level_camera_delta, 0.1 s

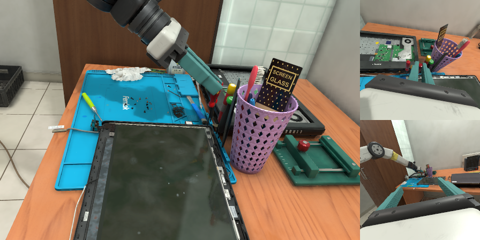R -541 87 94, 83 7 55, 55 -1 -84, 110. L 94 228 496, 80 60 -9, -11 -1 -99, 11. Camera 343, 6 54 84, 99 -12 0

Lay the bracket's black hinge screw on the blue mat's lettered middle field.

R500500500 L498508500500500501489
